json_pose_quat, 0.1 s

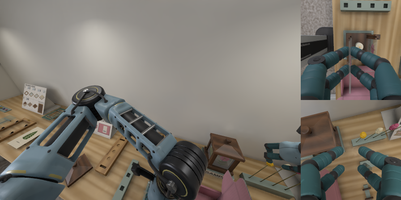R 506 -343 1140, 45 -11 -88, -24 -97 0, 23, tips 19 -19 131, 19 20 131, -19 20 131, -19 -20 131. L 251 59 1112, 1 23 -97, 100 1 1, 0, tips 19 4 130, 19 -8 131, -19 -7 130, -19 5 130. Base. Head 21 30. Camera 137 29 1522, 81 31 -50, 35 -94 0
{"right": {"position": [0.506, -0.343, 1.140], "rotation": [0.029, 0.964, -0.116, 0.239], "gripper": 0.023, "thumb": [0.019, -0.019, 0.131], "index": [0.019, 0.020, 0.131], "middle": [-0.019, 0.020, 0.131], "ring": [-0.019, -0.020, 0.131]}, "left": {"position": [0.251, 0.059, 1.112], "rotation": [0.078, -0.699, -0.705, -0.087], "gripper": 0.000, "thumb": [0.019, 0.004, 0.130], "index": [0.019, -0.008, 0.131], "middle": [-0.019, -0.007, 0.130], "ring": [-0.019, 0.005, 0.130]}, "base": [0.000, 0.000, 0.000], "head": [0.362, 0.528]}

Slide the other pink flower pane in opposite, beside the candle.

{"right": {"position": [0.506, -0.342, 1.140], "gripper": 0.024, "thumb": [0.019, -0.020, 0.131]}, "left": {"position": [0.246, 0.057, 1.106], "rotation": [0.080, -0.699, -0.706, -0.081], "thumb": [0.019, -0.022, 0.112], "index": [0.019, 0.031, 0.098], "middle": [-0.019, 0.030, 0.100], "ring": [-0.019, -0.030, 0.101]}}
